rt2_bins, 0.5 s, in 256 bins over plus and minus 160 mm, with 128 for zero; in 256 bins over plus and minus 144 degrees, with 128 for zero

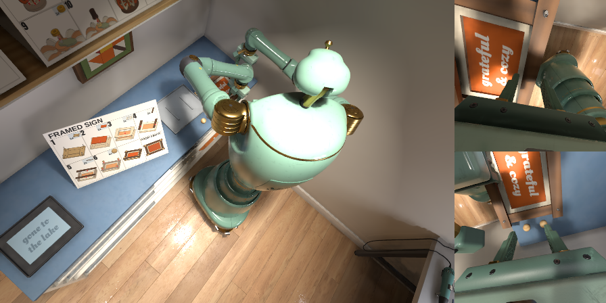R 537 29 913, -1 0 -100, 76 65 0, 57. L 398 66 831, 0 -1 -100, -76 -65 1, 45. Base. Camera -348 482 1986, 34 -27 -90, -11 -96 24

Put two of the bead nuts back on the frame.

0 128 128 128 128 128 128 124 129 128 162 128 128 128 150 128 128 128
